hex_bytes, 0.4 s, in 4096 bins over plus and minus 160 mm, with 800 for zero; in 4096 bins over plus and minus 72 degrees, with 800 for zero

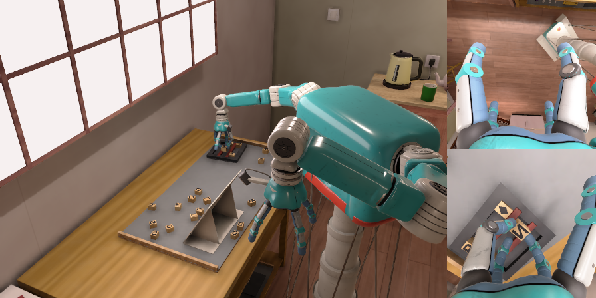R -18 972 1741, 4 97 -26, -93 13 34, 22, tips 0 -20 124, 96 0 108, 0 15 123, -32 0 127. L 116 581 682, 0 100 0, -39 0 92, 126, tips 0 73 123, 73 0 123, 0 -73 123, -73 0 123. Base. Camera 1043, -1 49 87, 100 2 0

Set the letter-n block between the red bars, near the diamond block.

7F183F84D85B7F77ECF10800800800800800800800800800800800800800800800800800800000800800800800800800800800800800800800800800800
